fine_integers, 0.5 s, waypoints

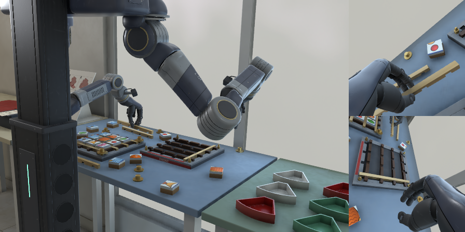R 442 -311 173, 0 0 -100, 50 87 0, 18, tips 15 30 124, 24 64 126, 7 64 125, -10 40 66, -22 39 60. L 491 213 71, 0 0 -100, -100 5 0, 8, tips 15 -35 124, 23 -58 126, 6 -58 125, -9 -41 59, -21 -41 53. Base. Camera -691 -883 491, 78 58 -23, 60 -80 2
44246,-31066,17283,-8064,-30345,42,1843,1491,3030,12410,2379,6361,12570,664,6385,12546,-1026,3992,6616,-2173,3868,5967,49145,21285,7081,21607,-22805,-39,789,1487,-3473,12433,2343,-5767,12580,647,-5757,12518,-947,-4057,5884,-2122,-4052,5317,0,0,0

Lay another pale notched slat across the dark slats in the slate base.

44248,-31082,17291,-8064,-30346,37,1857,1498,3083,12452,2377,6366,12569,670,6410,12545,-1032,3988,6603,-2146,3865,5979,48373,10412,8290,13482,-28137,705,0,1585,-4370,12176,2257,-5286,12432,612,-5279,12321,-1045,-4154,5603,-2135,-4194,5051,-5,7,-1
